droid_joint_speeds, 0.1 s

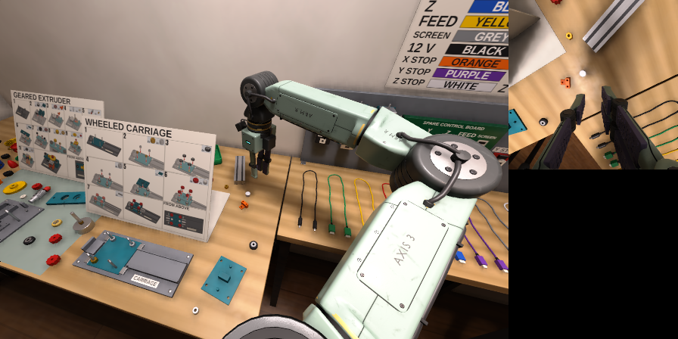R joints 39 109 -81 101 -69 95 5, 693 121 118, -1 0 -100, 87 -50 -1, 25. Torso joints 603. Base. Camera 238 21 522, 73 18 -65, 24 -97 0

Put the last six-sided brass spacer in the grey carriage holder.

[-0.71, 0.00, -0.22, -0.40, -0.05, -0.06, 0.26, 0.79, 0.000, 0.000, 0.000, 0.00]
